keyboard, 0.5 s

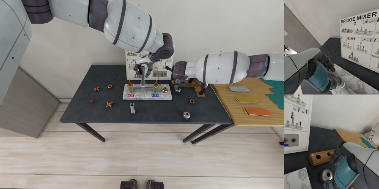R 303 558 531, 1 100 1, 78 -2 62, 60, tips 21 18 153, 34 98 154, 9 99 155. L 11 427 515, 1 100 0, 88 -1 -48, 25, tips 21 -36 153, 33 -81 155, 9 -81 154. Base. Head 1 52. Camera 1408, 0 78 62, 100 0 0

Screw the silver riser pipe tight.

R> x1 L> x11 thumb -1 -1 2 index 0 5 1 middle 0 2 1
